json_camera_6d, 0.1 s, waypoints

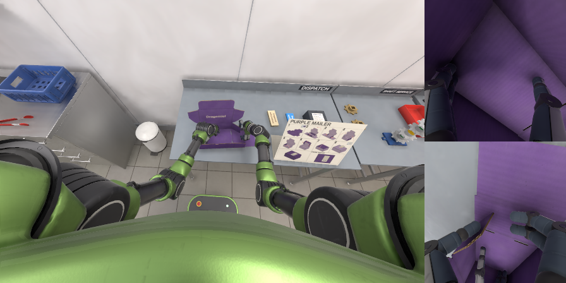R 205 -66 1021, -22 20 96, 30 95 -13, 45, tips 0 -32 129, 12 30 131, -12 30 131. L -8 -27 1017, -8 38 92, 76 -58 30, 126, tips 0 76 145, 12 -74 146, -12 -74 147. Base. Camera 916, 0 -44 -90
{"right": {"position": [0.205, -0.066, 1.021], "rotation": [0.930, -0.254, 0.267, 0.295, 0.947, -0.129], "gripper": 0.045, "thumb": [0.000, -0.032, 0.129], "index": [0.012, 0.030, 0.131], "middle": [-0.012, 0.030, 0.131]}, "left": {"position": [-0.008, -0.027, 1.017], "rotation": [-0.649, -0.722, 0.239, 0.757, -0.580, 0.301], "gripper": 0.126, "thumb": [0.000, 0.076, 0.145], "index": [0.012, -0.074, 0.146], "middle": [-0.012, -0.074, 0.147]}, "base": [0.000, 0.000, 0.000]}

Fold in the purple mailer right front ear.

{"right": {"position": [0.205, -0.066, 1.022], "rotation": [0.931, -0.251, 0.265, 0.292, 0.948, -0.125], "gripper": 0.044, "thumb": [0.000, -0.032, 0.129], "index": [0.012, 0.030, 0.131], "middle": [-0.012, 0.030, 0.131]}, "left": {"position": [-0.010, -0.044, 1.030], "rotation": [-0.648, -0.724, 0.237, 0.758, -0.580, 0.299], "gripper": 0.126, "thumb": [0.000, 0.077, 0.145], "index": [0.012, -0.074, 0.146], "middle": [-0.012, -0.067, 0.150]}, "base": [0.000, 0.000, 0.000]}
